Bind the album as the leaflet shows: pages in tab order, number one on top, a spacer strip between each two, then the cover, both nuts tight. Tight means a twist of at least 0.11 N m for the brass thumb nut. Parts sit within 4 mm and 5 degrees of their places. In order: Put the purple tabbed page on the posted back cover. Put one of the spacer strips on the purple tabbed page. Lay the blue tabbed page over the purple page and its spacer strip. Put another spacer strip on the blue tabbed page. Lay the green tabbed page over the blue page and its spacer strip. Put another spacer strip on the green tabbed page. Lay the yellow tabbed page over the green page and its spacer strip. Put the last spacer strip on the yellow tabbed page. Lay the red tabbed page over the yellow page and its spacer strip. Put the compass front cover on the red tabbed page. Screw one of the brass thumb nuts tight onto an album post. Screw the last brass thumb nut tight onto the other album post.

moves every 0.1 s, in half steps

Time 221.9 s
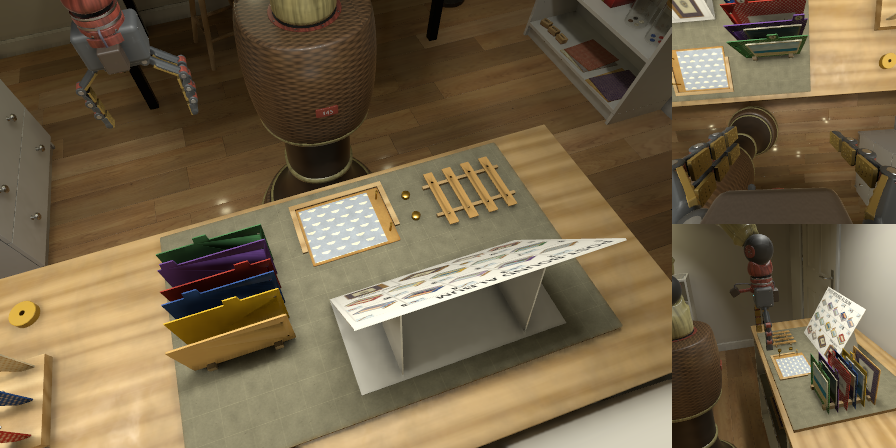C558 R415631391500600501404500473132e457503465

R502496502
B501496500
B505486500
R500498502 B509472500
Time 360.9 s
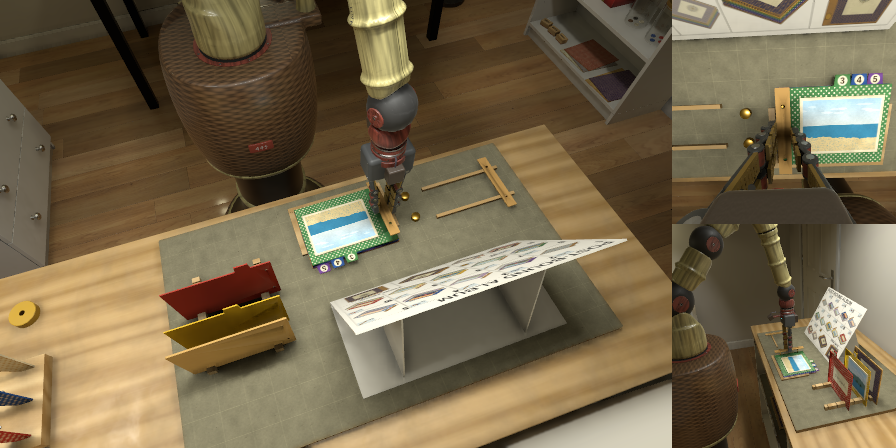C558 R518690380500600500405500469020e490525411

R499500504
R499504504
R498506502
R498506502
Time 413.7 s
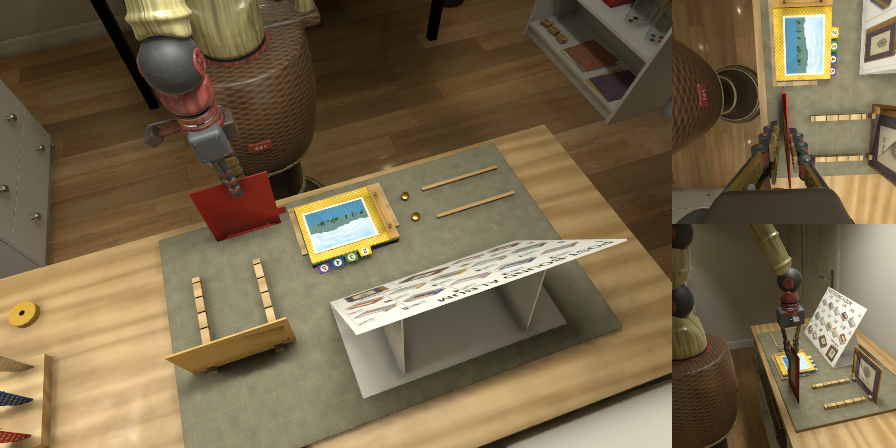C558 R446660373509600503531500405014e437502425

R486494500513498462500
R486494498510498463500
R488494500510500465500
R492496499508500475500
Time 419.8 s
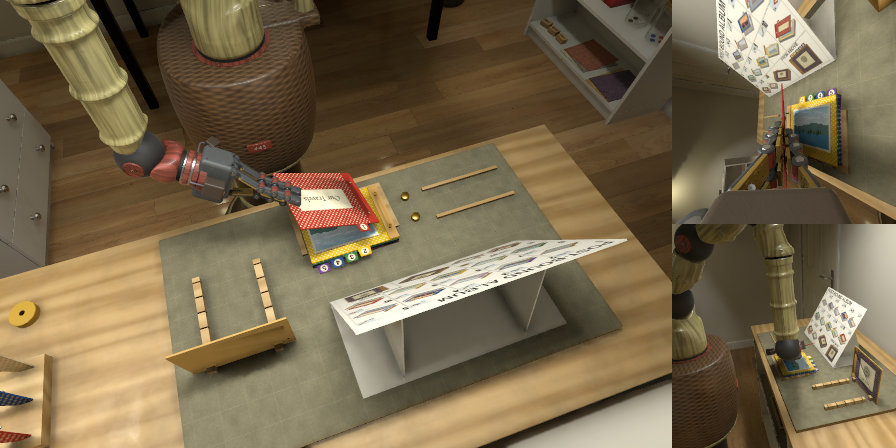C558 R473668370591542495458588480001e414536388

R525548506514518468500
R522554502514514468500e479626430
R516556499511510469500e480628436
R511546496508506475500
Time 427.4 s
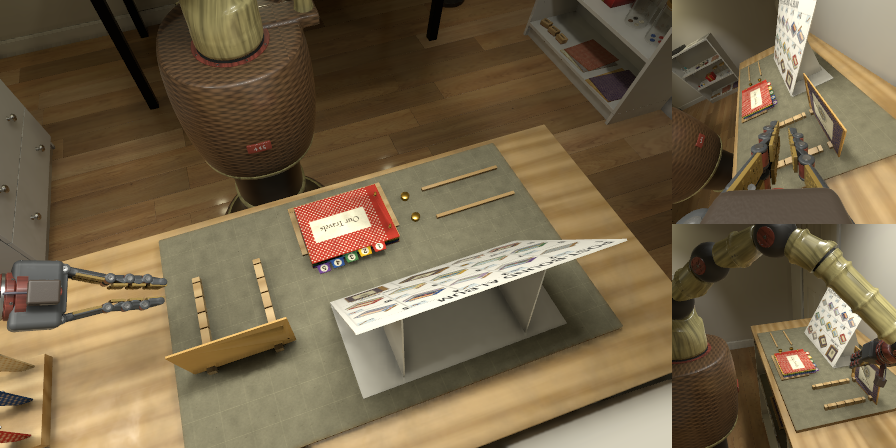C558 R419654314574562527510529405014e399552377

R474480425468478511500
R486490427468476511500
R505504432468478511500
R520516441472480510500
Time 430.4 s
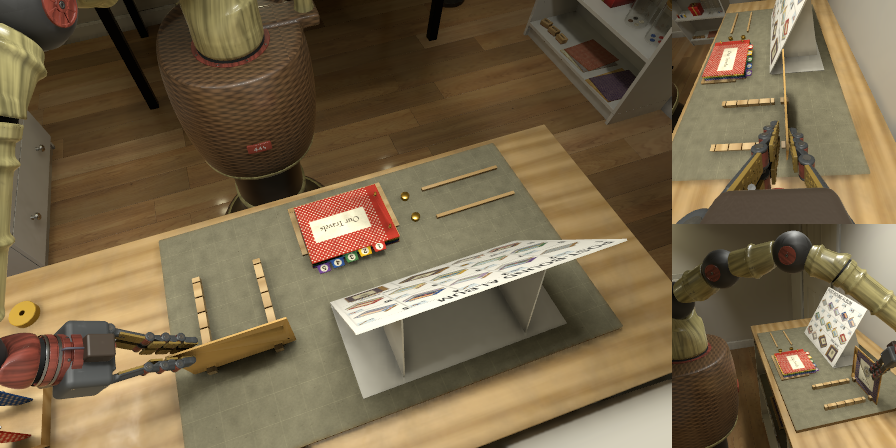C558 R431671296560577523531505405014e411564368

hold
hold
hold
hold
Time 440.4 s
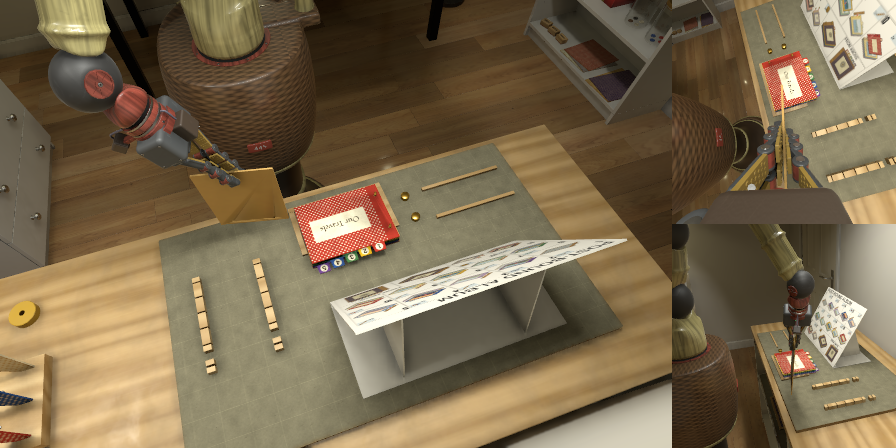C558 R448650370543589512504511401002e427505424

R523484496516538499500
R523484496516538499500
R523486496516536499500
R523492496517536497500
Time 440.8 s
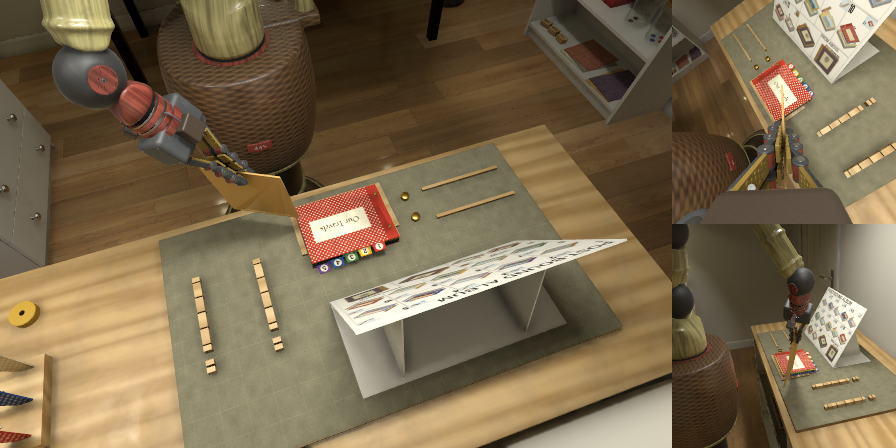C558 R452647369546588510478523405002e429504425

R523500498517534493500
R522508500518532487500
R520512499519532485500
R518514499521532483500
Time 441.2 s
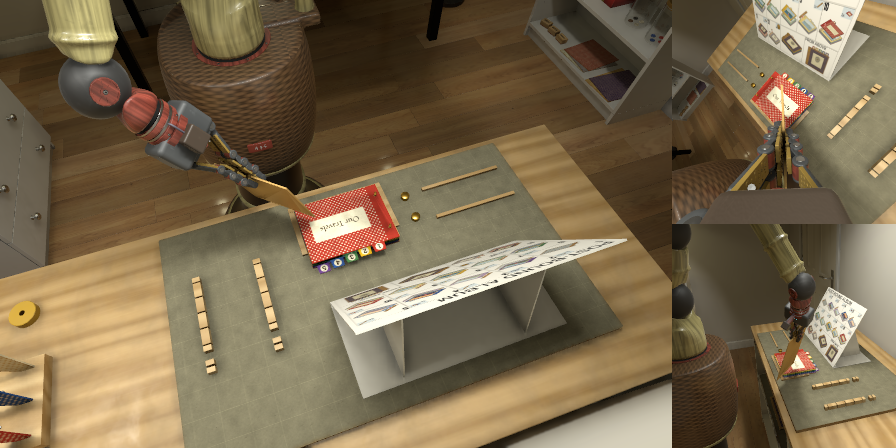C558 R457649368555583510460537416002e428506421

R518514501521532483500
R520514501519532485500
R522514502519532485500
R522514502519530485500
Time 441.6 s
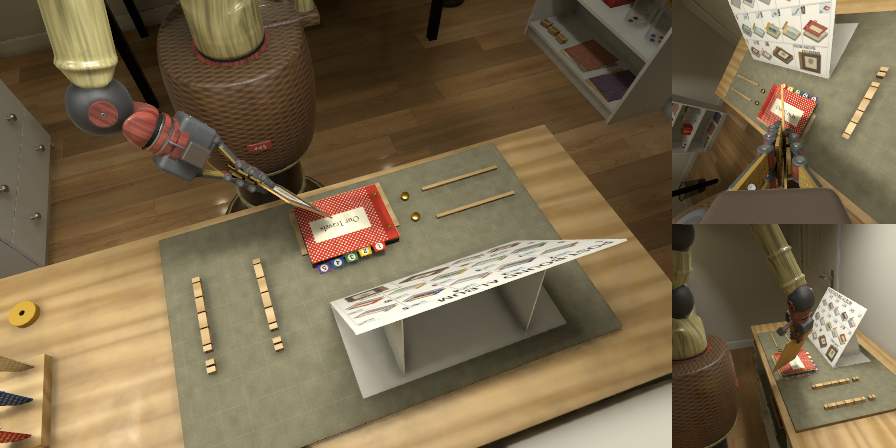C558 R461652367565575508447552433002e425511415

R520514501521530483500
R520516499521532483500
R520518501519530483500
R523524506517528481500
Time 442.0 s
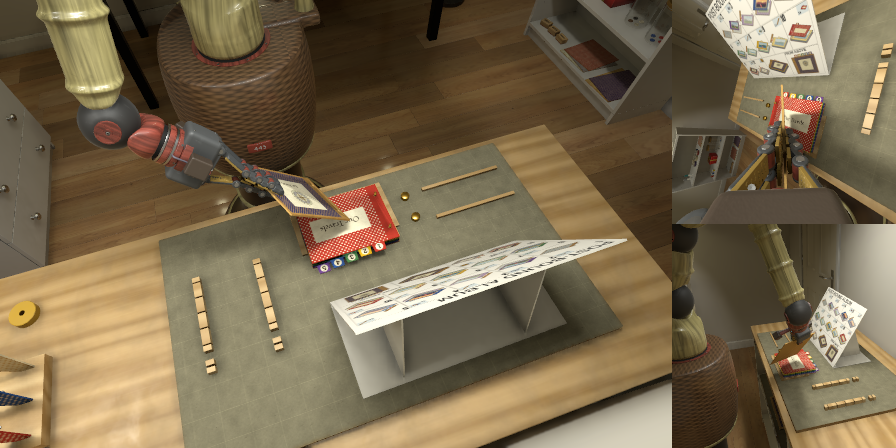C558 R466656367574567504442567453002e423516408

R525530508516524474500
R527538511517522470500
R527542511517522470500
R526544513515520470500
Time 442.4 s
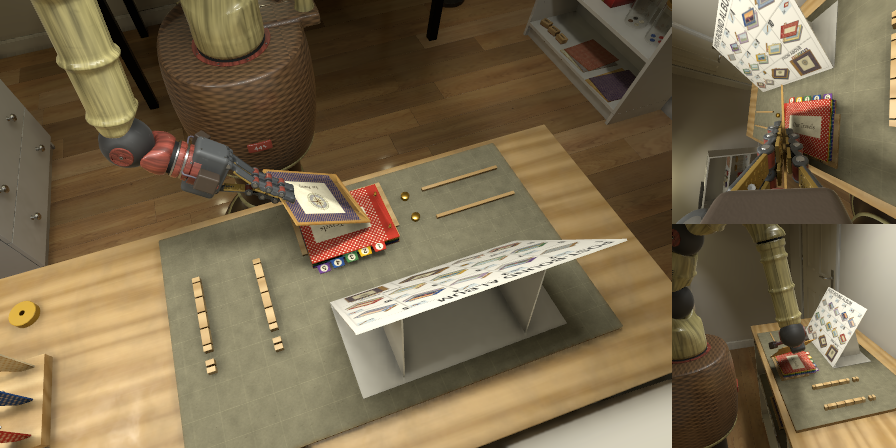C558 R471663368586552498450582471002e418528397

R528542513515520468500
R526546513515520468500
R525550508515518468500
R520556501514512468500
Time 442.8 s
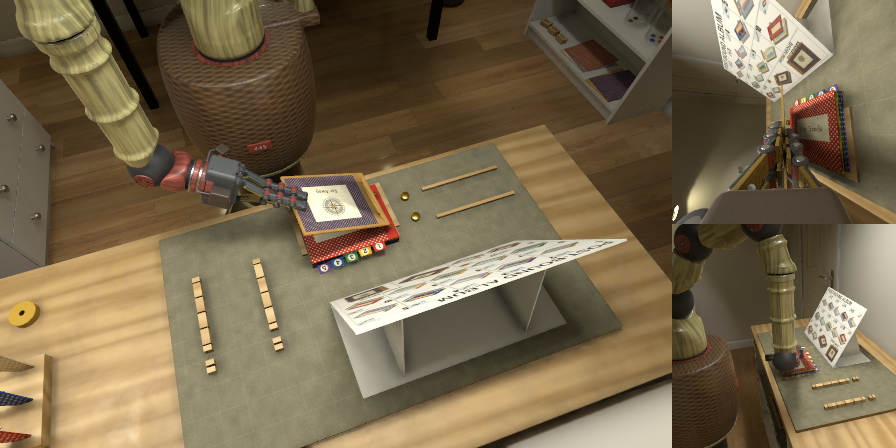C558 R476673369594533491466593487002e413547385

R517556497512508467500e483630434
R511546496508506475500e487606447
R507532497505504483500
R504514501501502492500
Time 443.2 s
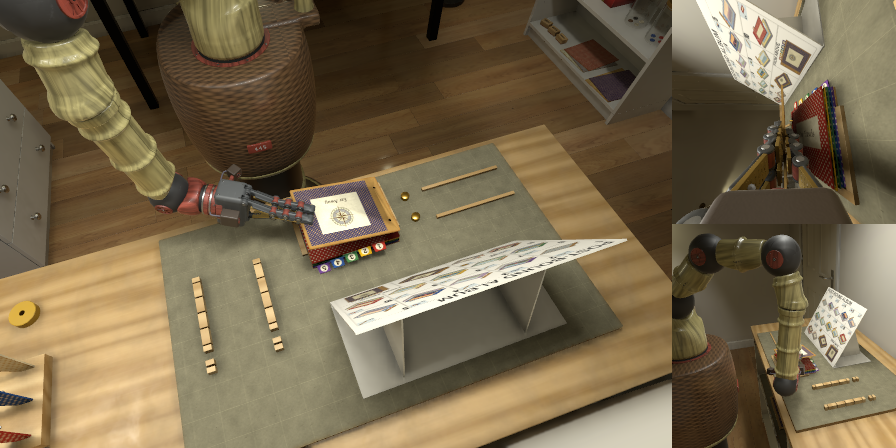C558 R478683368598516489483598494002e410568375

R504506503501502496500
hold
hold
hold
hold
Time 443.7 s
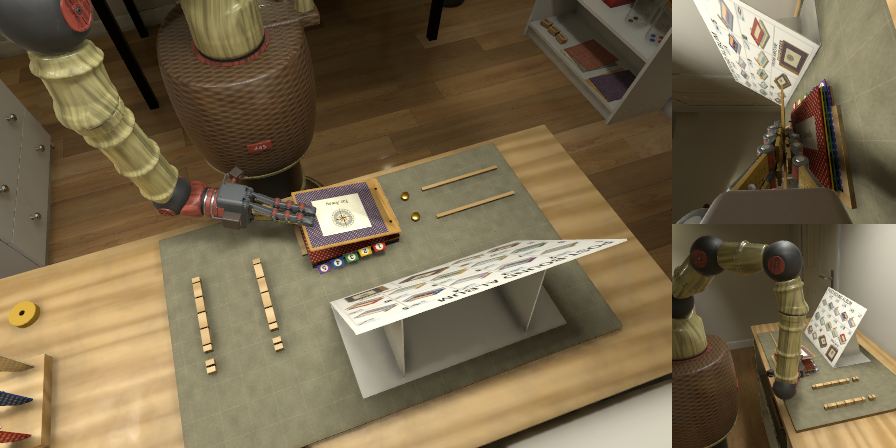C558 R478684368598515488485599495002e410570374

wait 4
R502500502
R502502502500500498500
R501508504
R501510504499500496500
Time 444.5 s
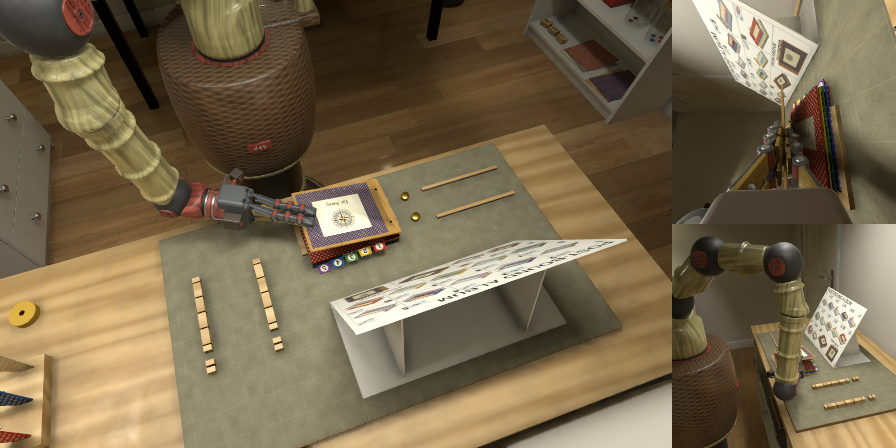C558 R478685368598514488485599495002e410571374

R501510504
R502506502
hold
hold
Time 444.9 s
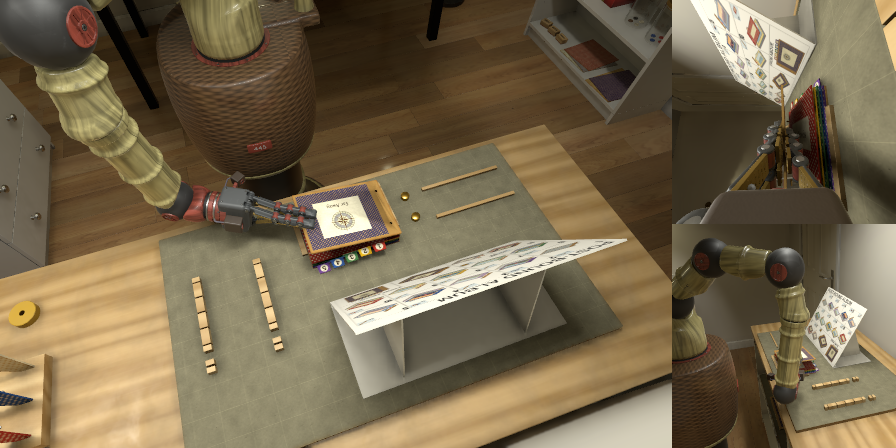C558 R478687368598513488487599495002e409574373

hold
R502498502
R502502502
R502506502
R502508502
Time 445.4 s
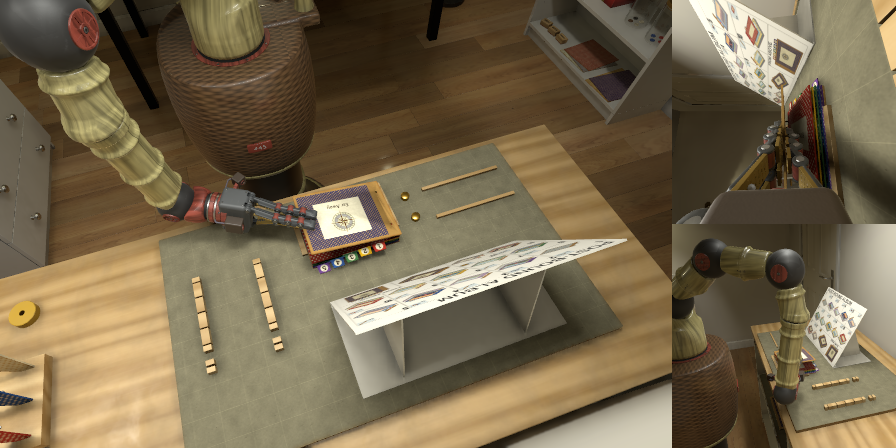C558 R479688368598512488487599495002e409575373

R501508504
R501506504
R501504504
hold
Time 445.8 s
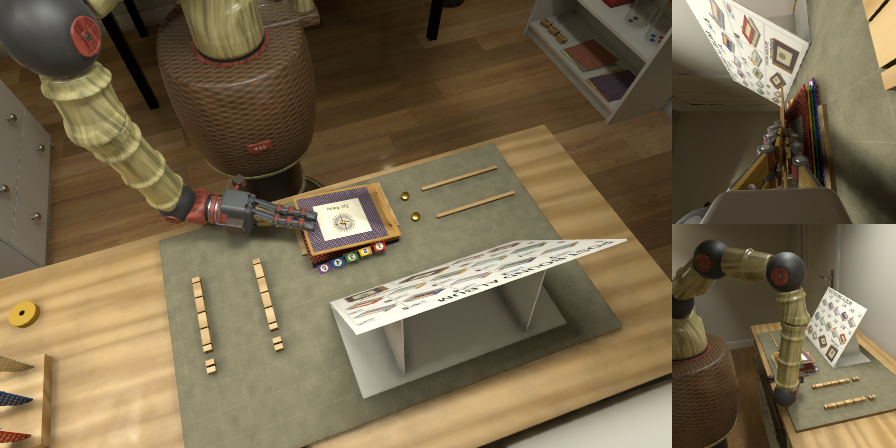C558 R478690368598512488487599495002e409577372

hold
hold
R502498500500500500516
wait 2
R502496502500500500500
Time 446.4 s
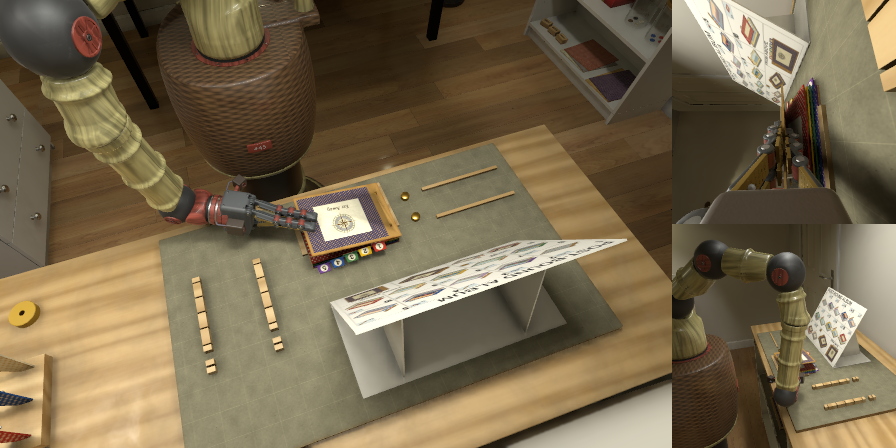C558 R479690368598513488487599495002e409577372

hold
hold
hold
hold
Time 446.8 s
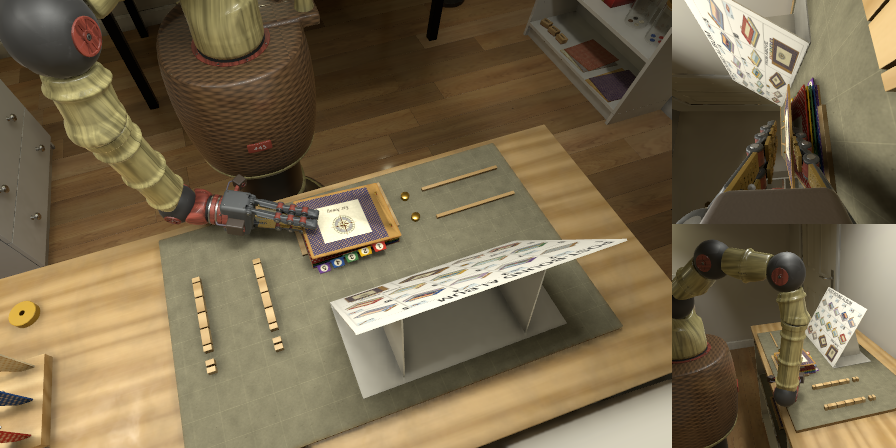C558 R479690368598513488487599495022e409577372

hold
hold
R496498501
R490498498
R477496494
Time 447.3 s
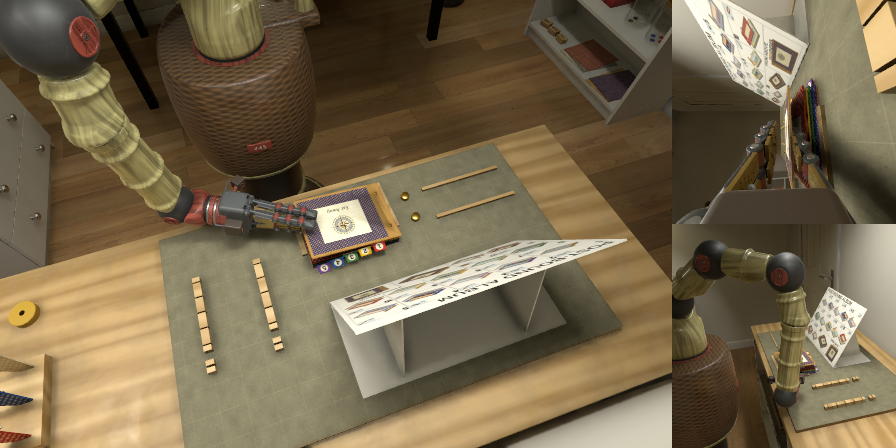C558 R477690368599512488487599495022e408577373

R465496488
R458496485498498502500
R462496487497496504500
R476490496491490507500
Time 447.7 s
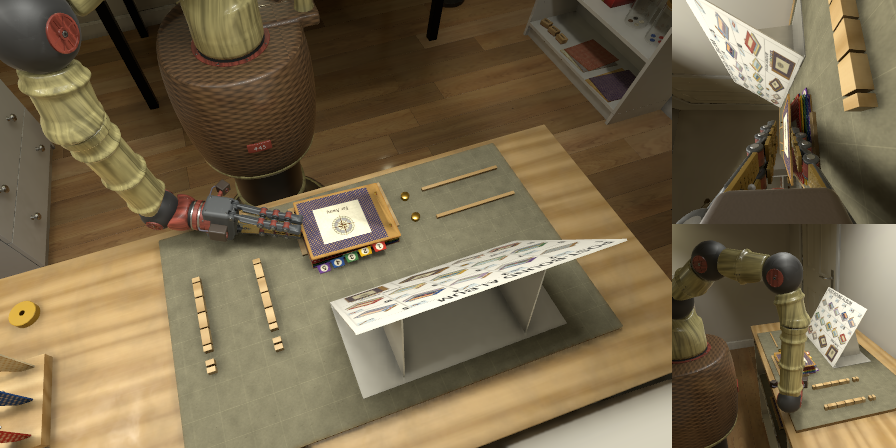C558 R469689365599514490486599493022e403576374

R495486505486482512500
R512482512481476517500
R520480515478472521500
R519478517478472521500
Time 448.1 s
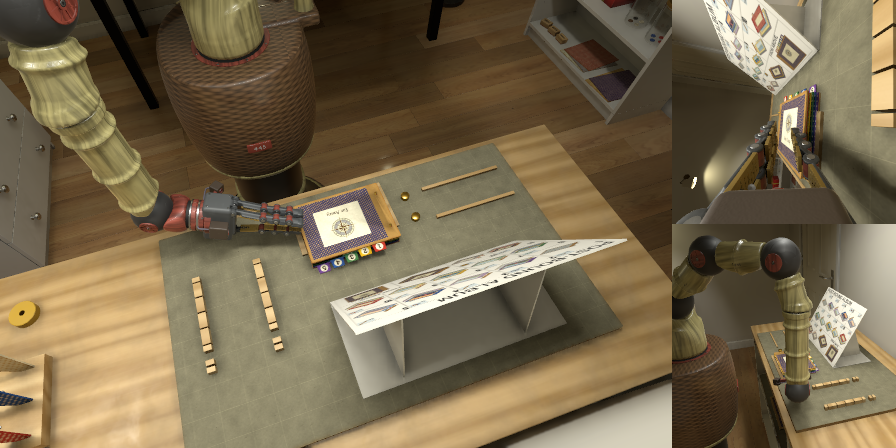C558 R471686367597525503477594477022e406568375

R517478517478472521500
R517480517478472521500
R520480515476472520506
R526482516479472519500
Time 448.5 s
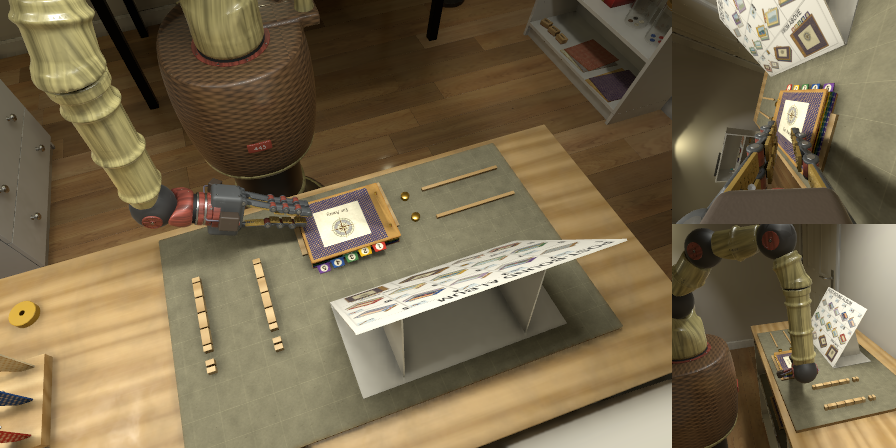C558 R475683370591539516470586458022e415555378

R532486517479470519500
R541494521478470521500
R549498522476472520500
R553500523478472521500
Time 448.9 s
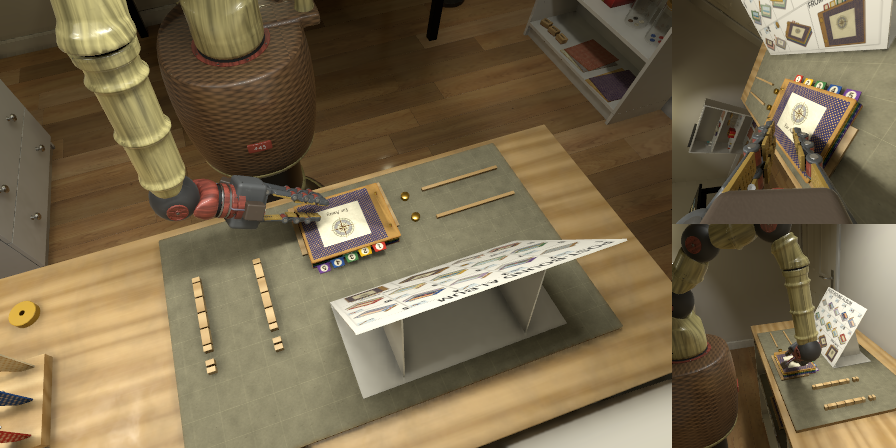C558 R483683374580554526470574439028e428545382

R553500523479472519500
R553500521479472519500
R553500523477472518500
R551500521476472520500
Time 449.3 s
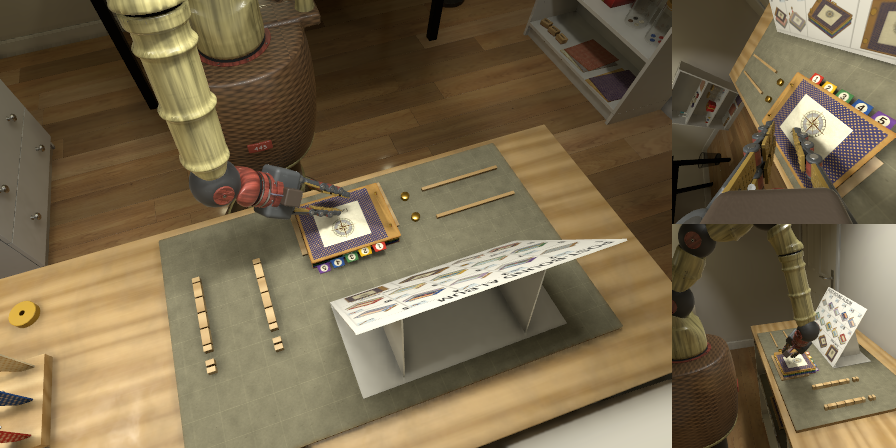C558 R494683378566568531474559423028e443538388

R551500521476472520500
R551500521478472521500
R551500521479472519500
R551500521479472519500
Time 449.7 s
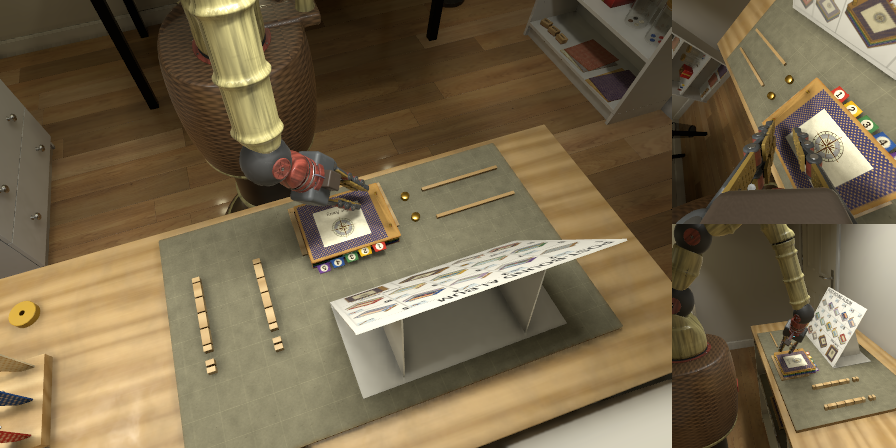C558 R505684382550581530483543411028e457531396

R549500520479472519500
R549498520477472518500
R549498520477474518500
R551498521477474518500
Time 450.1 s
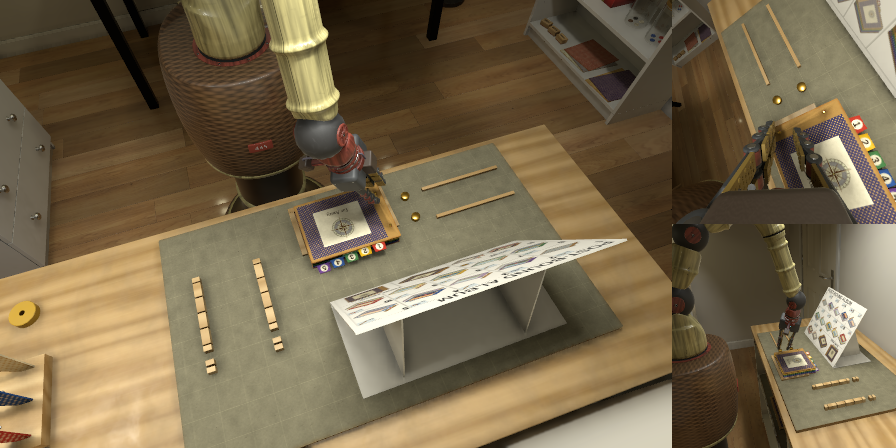C558 R515685386532591524496527404028e470527405

R552500519479472519500
R548502518479472519500
R544504517479472519500
R540506517479472519500
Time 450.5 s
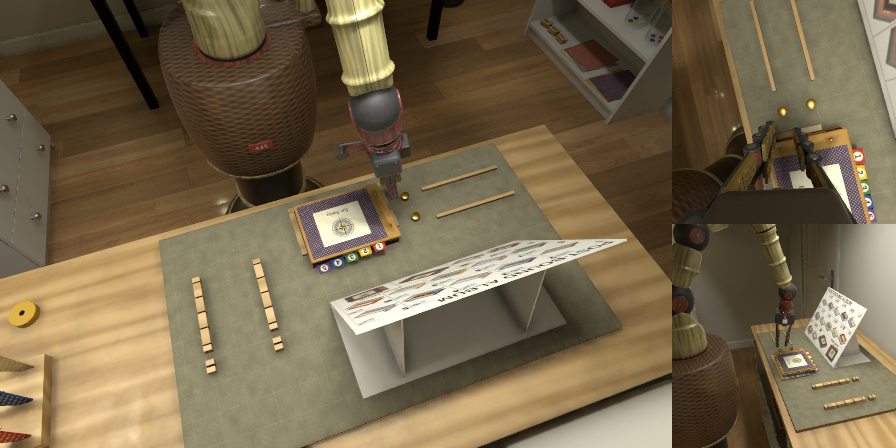C558 R525686390516598515513513402028e482525413

R538508515479472519500
R534510514479474519500
R531510511479476515500
R521506510486484510500
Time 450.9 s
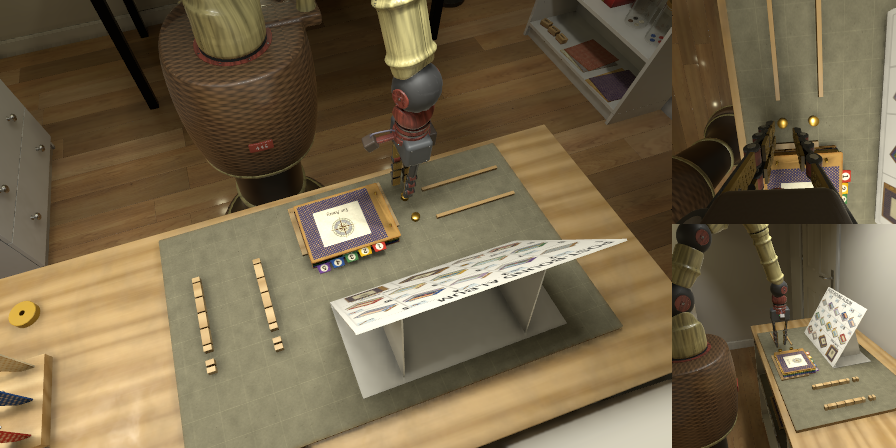C558 R532689392502600502529501404028e493526420

R509502506491490507500
R502496502
hold
hold
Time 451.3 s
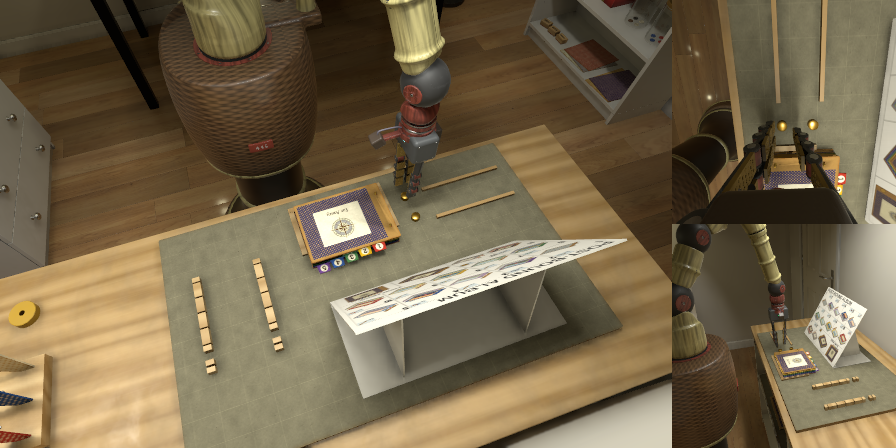C558 R533689392500600499532500405028e496527422

R498498502
hold
hold
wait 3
R496496501
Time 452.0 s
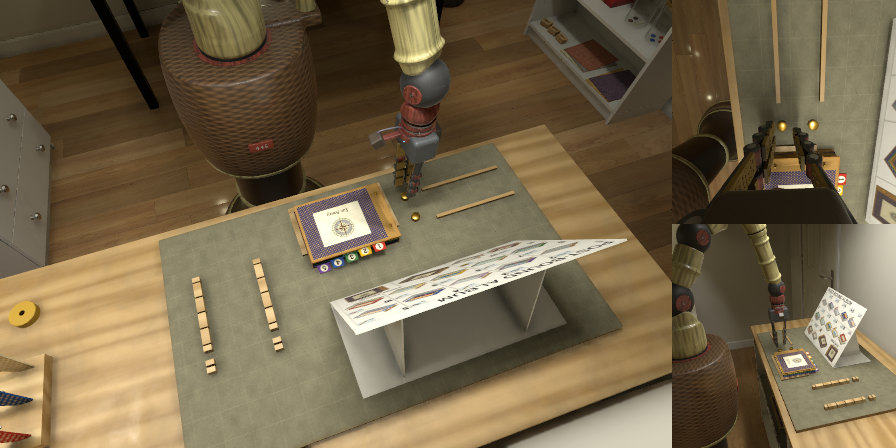C558 R533689392500600500532500405028e496527422

R494496499
hold
hold
hold
R497502504
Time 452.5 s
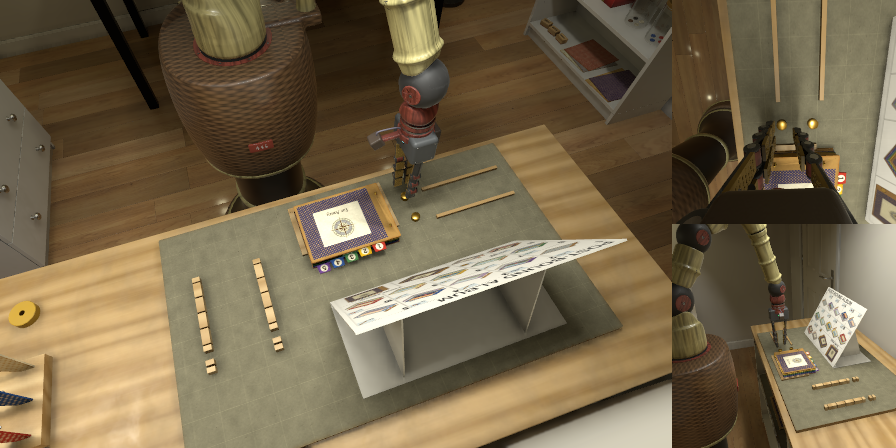C558 R532689392500600500531500405028e496527422

R499510504
R499524506
R501532506
R499536506
